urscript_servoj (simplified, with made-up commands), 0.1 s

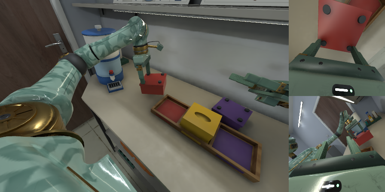R joints 92 21 -81 60 -23 87 -89, 570 15 243, -34 91 22, 76 41 -50, 60. L joints 90 62 -59 94 140 -129 12, 524 362 122, 4 -19 -98, -91 -42 5, 95. Torso joints 235. Base. Head 42 43. Camera 173 56 414, 54 49 -68, 67 -74 0
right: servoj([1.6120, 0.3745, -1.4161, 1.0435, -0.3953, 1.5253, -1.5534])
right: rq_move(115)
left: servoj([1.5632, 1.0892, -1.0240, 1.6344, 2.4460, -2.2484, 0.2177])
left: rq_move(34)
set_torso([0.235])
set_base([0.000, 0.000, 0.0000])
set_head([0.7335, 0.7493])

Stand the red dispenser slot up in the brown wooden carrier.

right: servoj([1.6119, 0.3753, -1.4160, 1.0451, -0.3950, 1.5238, -1.5528])
left: servoj([1.5407, 1.1128, -0.9619, 1.6448, 2.4968, -2.1328, 0.2098])
left: rq_move(56)
set_base([0.000, 0.000, -0.0004])
set_head([0.7316, 0.7493])
